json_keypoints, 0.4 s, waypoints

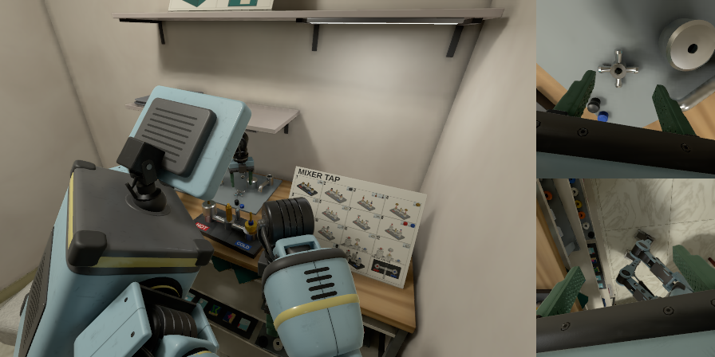R 299 -301 218, 0 0 -100, -77 -63 0, 110. L 555 355 72, 0 0 -100, 96 -30 0, 71. Base. Camera 99 -544 687, 48 72 -51, 83 -55 1
{"right": {"points": [299.5, -301.3, 338.1, 349.8, -260.3, 218.0, 249.0, -342.5, 218.1]}, "left": {"points": [555.6, 355.4, 192.4, 598.8, 341.9, 72.3, 511.6, 368.9, 72.5]}, "base": [0.0, 0.0, 0.000]}

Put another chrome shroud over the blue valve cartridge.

{"right": {"points": [299.2, -301.4, 337.8, 349.4, -260.3, 217.7, 248.7, -342.5, 217.9]}, "left": {"points": [630.4, 390.5, 197.9, 675.8, 383.7, 78.0, 585.6, 397.9, 77.8]}}
